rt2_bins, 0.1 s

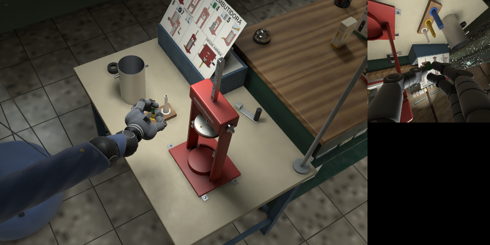R 806 -149 305, 28 83 -48, -78 49 39, 2, tips 0 -14 176, 15 15 178, -15 6 175. Base. Camera 848 -966 1387, 5 58 -81, 100 0 5

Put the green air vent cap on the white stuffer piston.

0 145 117 132 128 127 127 255 128 128 128 128 128 128 128 128 127 128 128 128
